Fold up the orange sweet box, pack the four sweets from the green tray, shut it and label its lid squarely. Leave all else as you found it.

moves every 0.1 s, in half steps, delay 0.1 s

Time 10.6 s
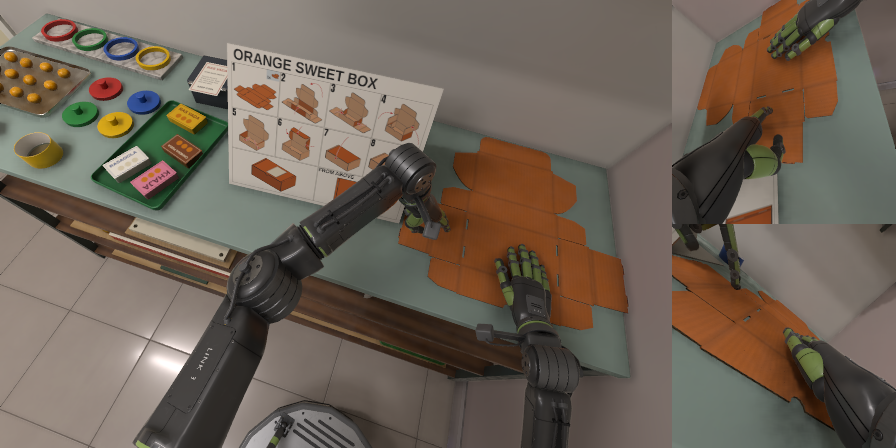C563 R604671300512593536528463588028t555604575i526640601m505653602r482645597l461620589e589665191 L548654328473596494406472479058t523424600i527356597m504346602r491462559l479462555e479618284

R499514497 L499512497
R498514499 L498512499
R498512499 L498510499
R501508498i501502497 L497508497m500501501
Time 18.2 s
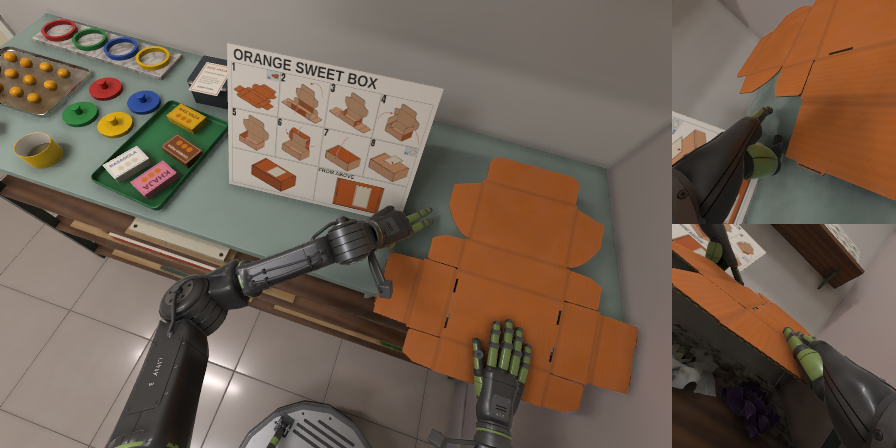C563 R589680266522569569520427565029t556604574i526643598m504653602r482645597l460623585e570684144 L541665328509596528413521455059t523424600i527356597m504344600r491462559l479462555e446642282

Rt501499501i500499500m500499502
Rm500499501
hold
hold
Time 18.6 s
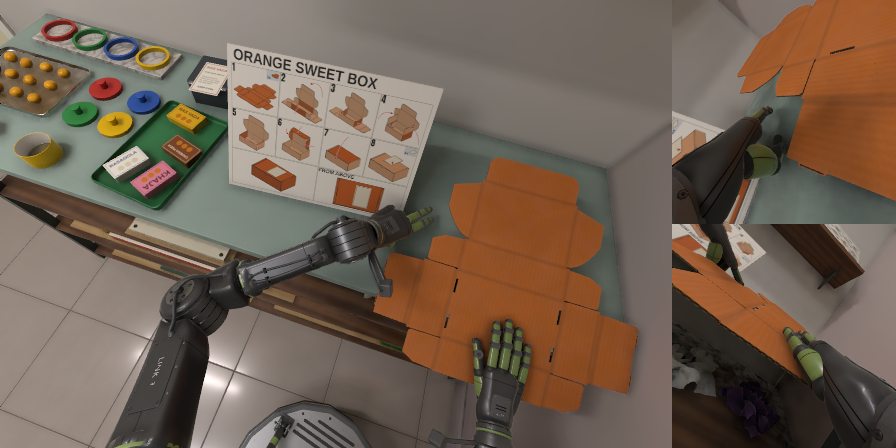C563 R589680266522569569520427565029t556604574i526643597m504653602r482645597l460623585e570684144 L541665328508596528413521455059t523424600i527356597m504344600r491462559l479462555e446642282

Rt500500501i500498502 L520498504500506500500
L539498511500512500500
Rt501499500m501499502 L546498513500514500500
L546498513500514500500
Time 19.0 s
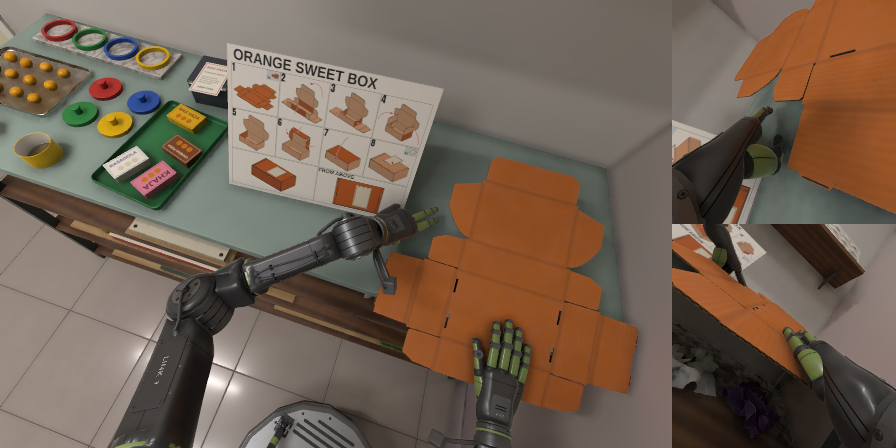C563 R589681266522569569520427566029t556604574i526643597m504653602r482645597l460623585e570684144 L546665329510596527411521459059t523424600i527356597m504344600r491462559l479462555e450641283

Rt500500501m501499501 L544498513500514500500
Rt499500501i500498502m500499500 L544498513501516498500
L544498513503516499500
R500502500496500501500m500499501 L541496509502514501500
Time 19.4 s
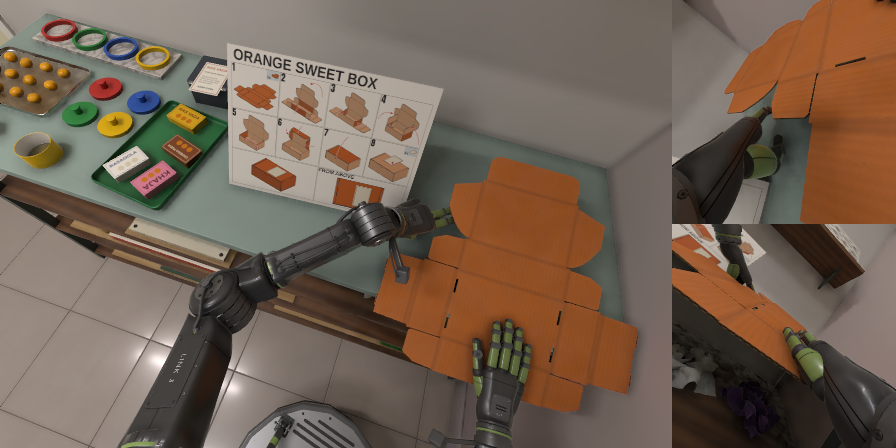C563 R589680266522569569520427565029t556604574i527643597m505653602r483645597l460623585e570684144 L556665332513596526407521470059t523424600i527356597m504344600r491462559l479462555e460639283

R499500496488500504500 L525490502500510500500
R497496491478500508500i501499502 L506486496501506498500
R496494488472500508500m500498503r500500499 L497480495501506498500m501499498
R496494488470500509500 L496480492501506498500m500500499
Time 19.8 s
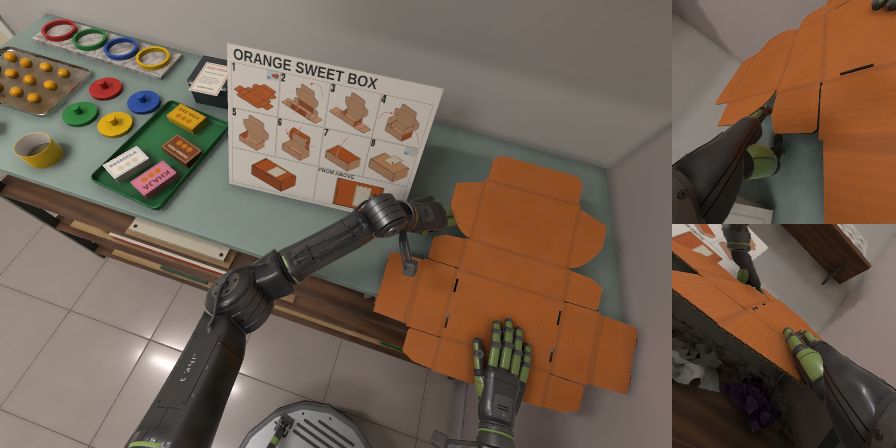C563 R589680265520574564522432570030t555604575i527644596m505654601r483646597l460623585e574683144 L562663333515596525405521477059t523424600i526357597m504344600r491462559l479462555e466636283

R496496488469500511500i501498503r500499501 L496482492501506498500i501500500
R496498488469500511500t500500499 L498484493500506500500m500498497
R497500489467500510500 L498482493500506500500
R497502489465500509500i500498503r500497504 L499480491500506500500i501499499
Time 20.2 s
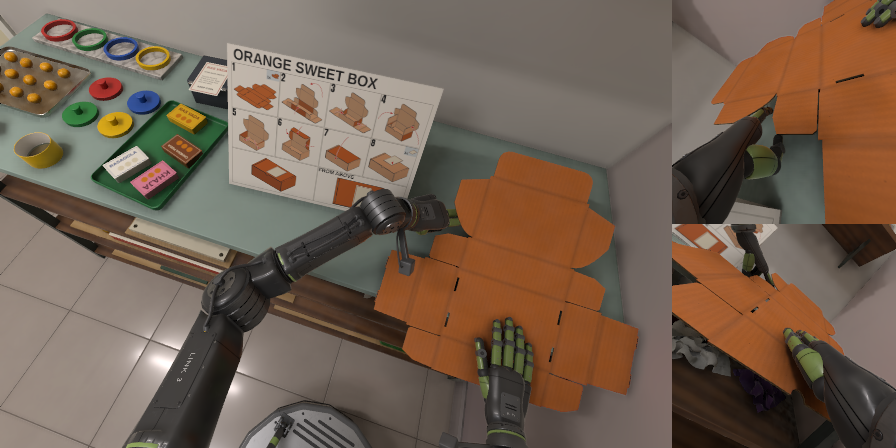C563 R588677262516585550526447581032t555604575i527645595m505657598r482647595l460623585e581680149 L561660332516596524404521482057t523424600i527357597m504347603r491462559l479462555e465635284

R496506488465500511500t501500500m499494508 L499480491501506498500
R495508490466500512500m499493509r499495505 L499480491501508498500i501498498
R497514495472500509500i501496505m499491512r499495506 L497474484498516499500i501498497
Rm500489513r500494507 L496466473498524499500
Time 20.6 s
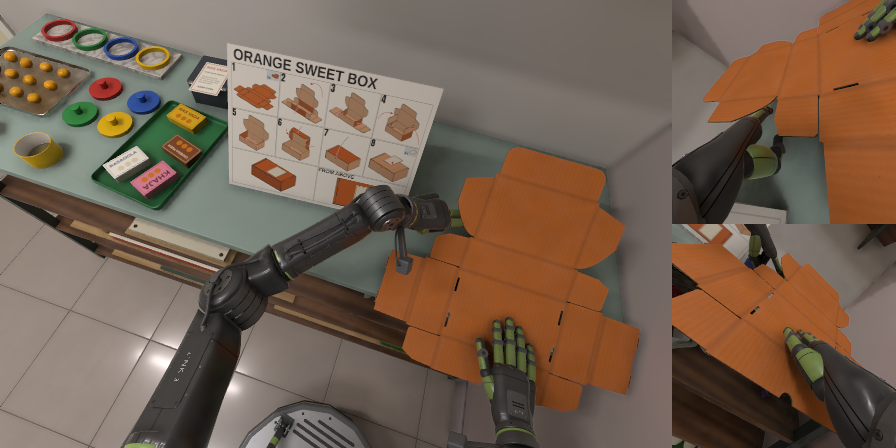C563 R587675259512592536528462588034t556604574i527647593m504660594r482648593l460623585e587678155 L561656330518595524403522486058t523424600i527356597m504347602r491462559l479462555e465634284

Rm500488514 L496468469498528499500i501496494
Ri501495505m500487515r501493508 L496474469496530501500i502497496m500497496
Ri501495505m501488514r501493508 L494480466496530507500i503499497
Ri501495505m501484518r501492508 L496482463496530511500i503501500
